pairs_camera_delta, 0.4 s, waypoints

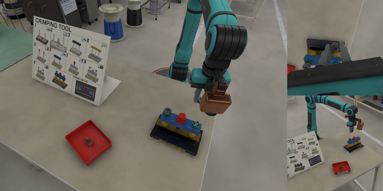R 207 14 585, -3 69 73, 99 11 -7, 24. Base. Camera 564, 3 -69 -73

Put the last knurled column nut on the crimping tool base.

position x=-17 y=+24 z=-51 rotation rx=+1.1 ry=-31.7 rz=-33.6 grip=-24 | base forward=+0 left=+0 turn_left=+0.0
